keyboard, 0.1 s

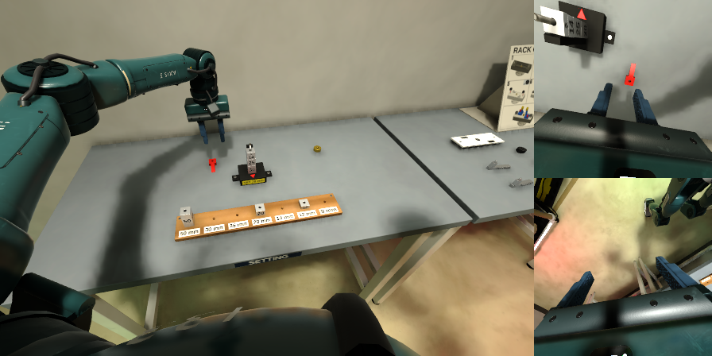R 489 140 -127, 0 100 0, -95 0 30, 110. L -158 394 572, 1 100 0, -98 1 -18, 38. Base. Head 18 44. Camera 501, 0 70 71, 100 0 0

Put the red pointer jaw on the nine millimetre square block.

L> a6 f15 w3
